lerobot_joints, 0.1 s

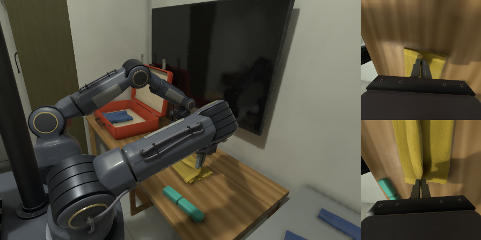R joints 3 70 35 64 -49 80 -43, 547 -59 62, -22 0 -98, 97 -11 -22, 4. L joints -21 68 -34 60 12 72 83, 572 146 63, -23 0 -97, 97 -11 -23, 5. Torso joints 494. Base. Camera 14 -563 581, 58 71 -39, 79 -61 6
{"right_j1.pos": 3.0, "right_j2.pos": 70.0, "right_j3.pos": 35.2, "right_j4.pos": 63.7, "right_j5.pos": -48.9, "right_j6.pos": 79.8, "right_j7.pos": -43.5, "right_grip.pos": 4, "left_j1.pos": -20.6, "left_j2.pos": 67.8, "left_j3.pos": -33.5, "left_j4.pos": 59.8, "left_j5.pos": 12.3, "left_j6.pos": 72.3, "left_j7.pos": 83.0, "left_grip.pos": 5, "t1.pos": 493.8, "forward.pos": 0.0, "left.pos": 0.0, "turn_left.pos": 0.0}

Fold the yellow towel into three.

{"right_j1.pos": 2.1, "right_j2.pos": 74.4, "right_j3.pos": 34.4, "right_j4.pos": 55.8, "right_j5.pos": -48.6, "right_j6.pos": 82.6, "right_j7.pos": -47.4, "right_grip.pos": 0, "left_j1.pos": -17.8, "left_j2.pos": 73.0, "left_j3.pos": -32.8, "left_j4.pos": 50.9, "left_j5.pos": 12.5, "left_j6.pos": 76.5, "left_j7.pos": 83.6, "left_grip.pos": 6, "t1.pos": 493.8, "forward.pos": 0.0, "left.pos": 0.1, "turn_left.pos": 0.0}
